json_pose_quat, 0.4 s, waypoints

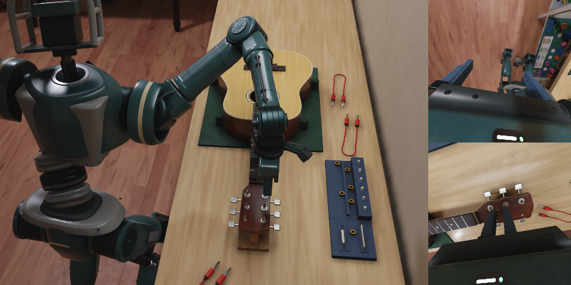R -71 -559 153, 0 0 -100, -99 -17 0, 16. L 308 281 344, 0 0 -100, 0 -100 0, 110. Base. Camera -1027 -720 1119, 73 23 -65, 28 -96 -2
{"right": {"position": [-0.071, -0.559, 0.153], "rotation": [0.000, 0.764, -0.645, 0.001], "gripper": 0.016}, "left": {"position": [0.308, 0.281, 0.344], "rotation": [0.000, -1.000, 0.000, 0.000], "gripper": 0.110}, "base": [0.000, 0.000, 0.000]}

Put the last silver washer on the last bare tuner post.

{"right": {"position": [-0.132, -0.521, 0.144], "rotation": [0.001, 0.764, -0.646, -0.002], "gripper": 0.014}}
